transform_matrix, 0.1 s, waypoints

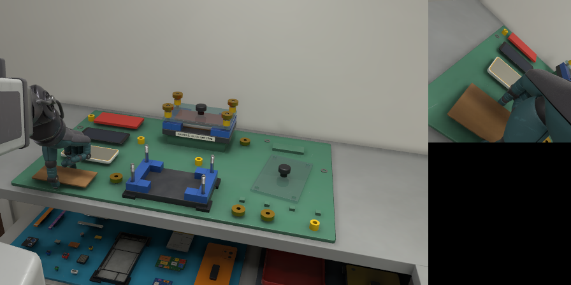R 635 12 23, 0 0 -100, 97 -26 0, 34, tips 15 8 122, 15 79 123, 7 36 86, -9 31 78, -18 32 70. Base. Camera -166 -246 536, 88 -7 -47, -5 -100 5
matrix: 0.259 0.966 0.000 0.635 0.966 -0.259 -0.001 0.012 -0.001 0.000 -1.000 0.023; gripper: 0.034; thumb: 0.015 0.008 0.122; index: 0.015 0.079 0.123; middle: 0.007 0.036 0.086; ring: -0.009 0.031 0.078; little: -0.018 0.032 0.070
base: 0.000 0.000 0.000

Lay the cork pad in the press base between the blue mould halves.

matrix: 0.274 0.962 0.001 0.635 0.962 -0.274 -0.007 0.013 -0.006 0.002 -1.000 0.023; gripper: 0.017; thumb: 0.015 0.014 0.122; index: 0.015 0.074 0.123; middle: 0.007 0.035 0.083; ring: -0.009 0.030 0.074; little: -0.017 0.031 0.066
